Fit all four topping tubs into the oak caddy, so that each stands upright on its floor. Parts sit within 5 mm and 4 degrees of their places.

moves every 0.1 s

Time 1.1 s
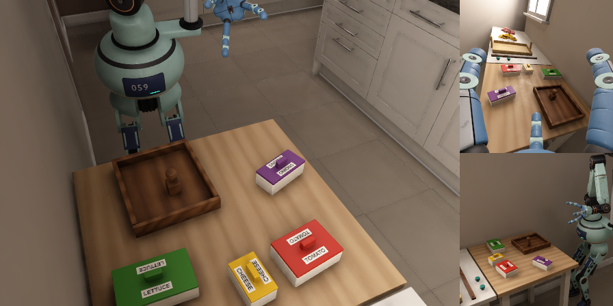C543 R499602482505507400404530497142t500418647i571541647m429541647e453522541

Rt500501500i499499500m501499500
Ri496498501m504498501
Rt500519506i484491505m516491505
Rt500524507i483491505m517491505
Rt500522505i483490504m517490504
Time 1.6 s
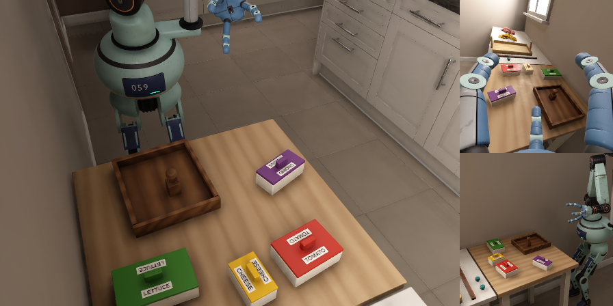C543 R499602482505507400404530497113t500437653i557533651m443533651e453522541

Rt500512501i483490502m517490502
Rt500507500i483490501m517490501
Rt500507500i483490500m517490500
Rt500508499i484490499m516490499
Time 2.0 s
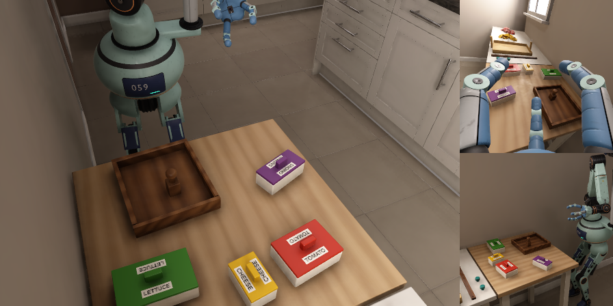C543 R499602482505507400404530497076t500448653i537522652m463522652e453522541

Rt500509499i484491498m516491498
Rt500509498i484491497m516491497
Rt500510497i485491496m515491496
Rt500509497i486492496m514492496
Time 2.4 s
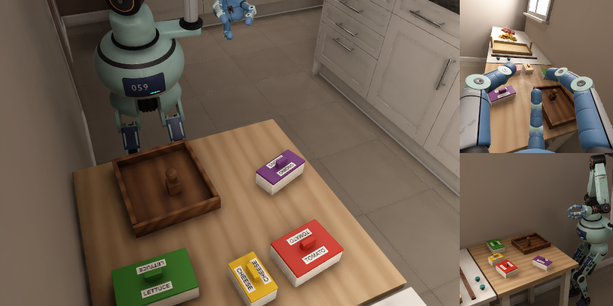C543 R499602482505507400404530497040t500461650i519511649m481511649e453522541

Rt500509496
Rt500506497 B504502500
B513506500
B527511500
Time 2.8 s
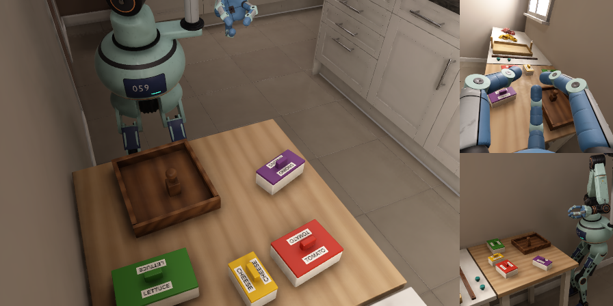C543 R501601480505507400405530497024t500468647i512507647m488507647e455522540

B539516500
B548520500
B554523500
B556524501
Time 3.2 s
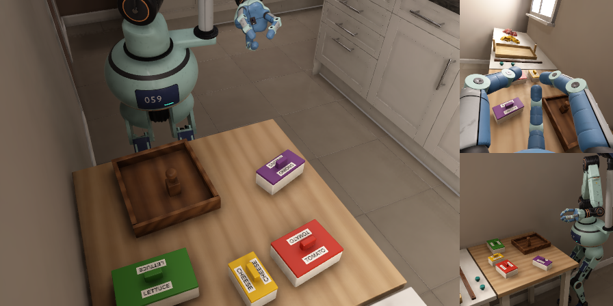C543 R516602461505507400404530497024t500468647i512507647m488507647e468522523

B554523501
B549521500
B540517500
B529512500
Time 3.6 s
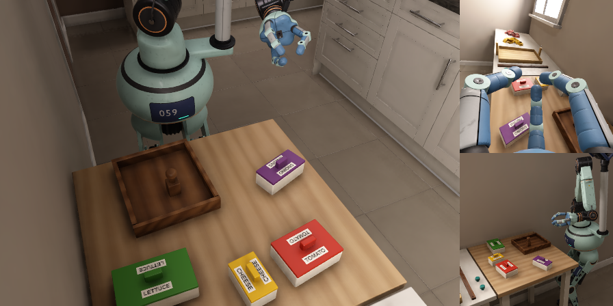C543 R530602444505507400404529497024t500468647i512507647m488507647e483522505

B516506500
hold
hold
hold
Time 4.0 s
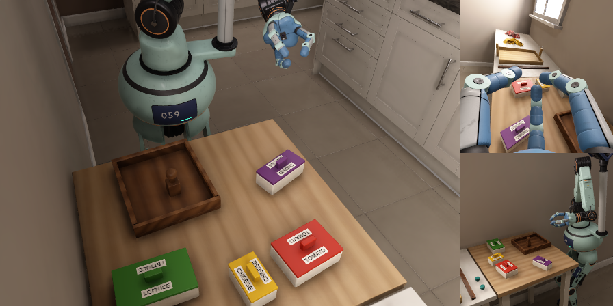C543 R530601443505507400405530497024t500468647i512507647m488507647e485522501

hold
hold
hold
hold
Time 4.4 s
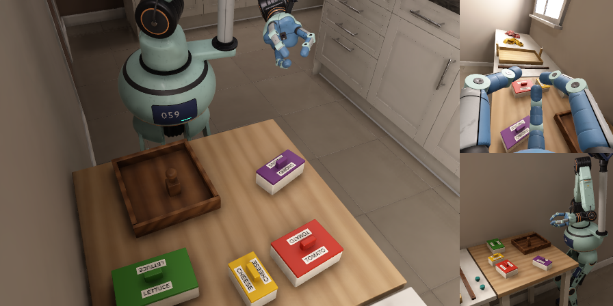C543 R531602442505507400405530497024t500468647i512507647m488507647e485522501

hold
R500504500e500504500
R500511501e499511499
R500518501e497519499
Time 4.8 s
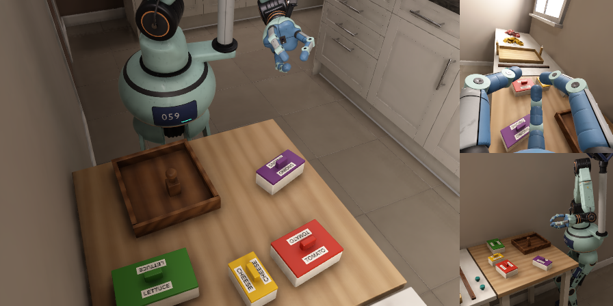C543 R531605442505507400404529497024t500468647i512507647m488507647e486524501

R500522501500500500500e497523498
R500526500e501525498
R500525499e502524498
R500521499e499521498
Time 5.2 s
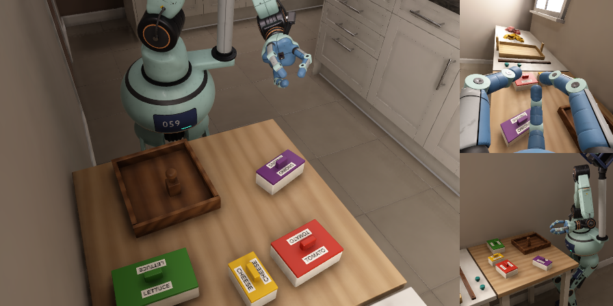C543 R531615442505507400404529497024t500468647i512507647m488507647e486535500

R500520500e499521499
R500520500e499521498
R500520499e500521498
R500520499e500520498
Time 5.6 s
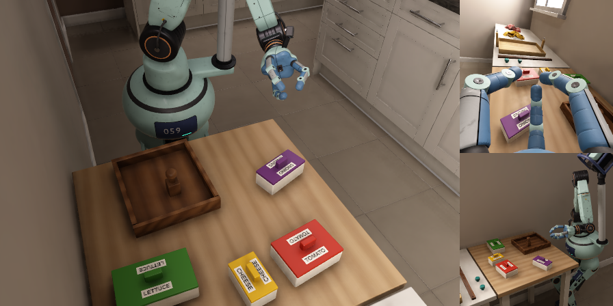C543 R531625442505507400404529497024t500468647i512507647m488507647e486544499

R500520500e501520498
R500520500e501520498
R500517500e498519498
R500510500e493514499
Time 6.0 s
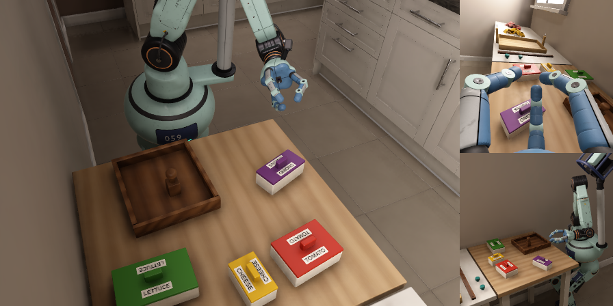C543 R531633442505507400404529497024t500468647i512507647m488507647e486552498

hold
hold
hold
hold
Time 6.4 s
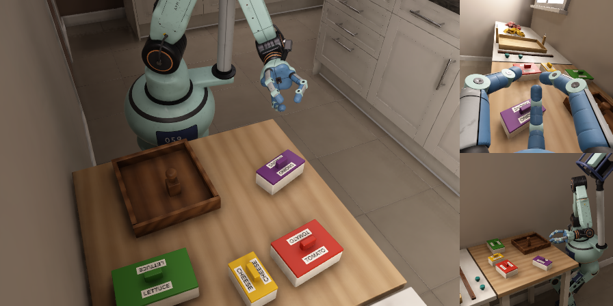C543 R531633442505507400404529497024t500468647i512507647m488507647e484554498

hold
R495497492503506499500
R489494484506512497500
R483500478509517496500
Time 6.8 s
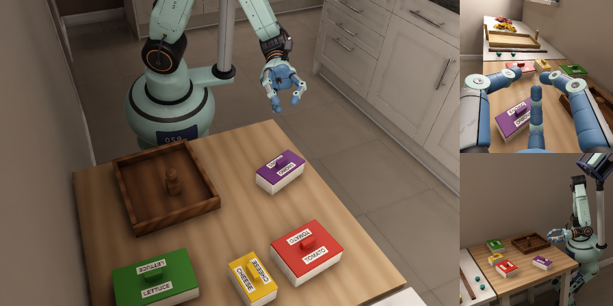C543 R528631439496511401405531507024t500468647i512507647m488507647e482553498

R480508475512521494500
R480514475513523492500
R480517477513523491500
R482519480513522490500
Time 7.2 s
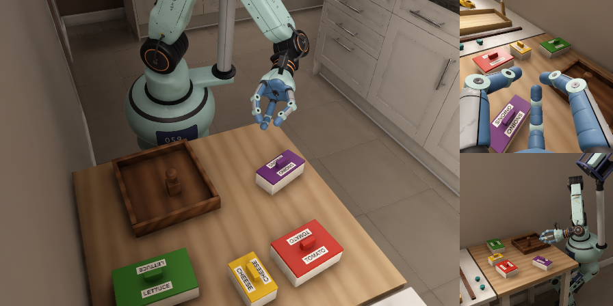C543 R518637428467531411417537543024t500468647i512507647m488507647e481554493

R484519482513521489500
R486520484512521488500
R489520485511521486500
R492519485511521485500
